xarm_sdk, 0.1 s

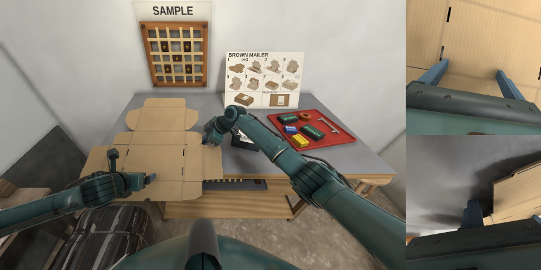R 601 4 867, 15 57 -81, -99 9 -12, 0. L 432 232 864, 67 0 -74, -1 -100 0, 99. Base. Head 0 42. Camera 112 0 1350, 74 0 -67, 0 -100 0
right.set_servo_cartesian([601.0, 4.5, 866.5, -171.4, 34.9, -90.3])
right.set_gripper_position(0)
left.set_servo_cartesian([432.1, 231.7, 863.6, -179.7, -42.2, -0.8])
left.set_gripper_position(768)
base.move(0.0, 0.0, 0.0)
head.move(0.0, 42.1)

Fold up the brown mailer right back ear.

right.set_servo_cartesian([601.0, 7.6, 865.3, -171.3, 35.0, -90.3])
left.set_servo_cartesian([431.2, 230.7, 870.6, -179.7, -41.8, -0.8])
left.set_gripper_position(770)
